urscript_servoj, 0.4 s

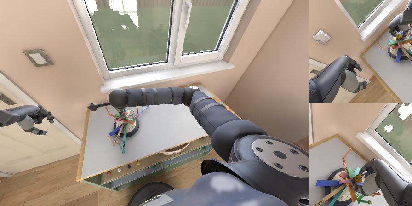R joints 70 23 -77 106 36 -94 79, 544 -29 159, 0 0 -100, 100 -7 0, 20, tips 15 22 125, 15 72 126, 6 43 74, -10 40 66, -21 39 59. L joints 53 60 -34 122 67 -84 28, 501 252 270, 2 -1 -100, -94 33 -2, 20, tips 15 -22 125, 15 -72 126, 6 -43 74, -10 -40 66, -21 -39 60. Torso joints 711. Base. Head -26 46. Camera 123 -35 624, 63 -30 -72, -43 -90 0
servoj([1.2198, 0.3976, -1.3439, 1.8512, 0.6334, -1.6404, 1.3832]) # right
rq_move(202) # right
set_thumb([0.015, 0.022, 0.125]) # right
set_index([0.015, 0.072, 0.126]) # right
set_middle([0.006, 0.043, 0.074]) # right
set_ring([-0.010, 0.040, 0.066]) # right
set_little([-0.021, 0.039, 0.059]) # right
servoj([0.9186, 1.0540, -0.5956, 2.1265, 1.1631, -1.4710, 0.4943]) # left
rq_move(202) # left
set_thumb([0.015, -0.022, 0.125]) # left
set_index([0.015, -0.072, 0.126]) # left
set_middle([0.006, -0.043, 0.074]) # left
set_ring([-0.010, -0.040, 0.066]) # left
set_little([-0.021, -0.039, 0.060]) # left
set_torso([0.711])
set_base([0.000, 0.000, 0.0000])
set_head([-0.4487, 0.8010])

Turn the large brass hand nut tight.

servoj([1.2237, 0.4787, -1.3434, 1.8763, 0.7073, -1.4351, 1.1309]) # right
rq_move(206) # right
set_thumb([0.015, 0.023, 0.125]) # right
set_index([0.015, 0.070, 0.125]) # right
set_ring([-0.010, 0.041, 0.066]) # right
servoj([0.9201, 1.0506, -0.5983, 2.1287, 1.1592, -1.4737, 0.4979]) # left
rq_move(201) # left
set_ring([-0.010, -0.040, 0.065]) # left
set_base([0.000, 0.000, 0.0007])
set_head([-0.4516, 0.8010])
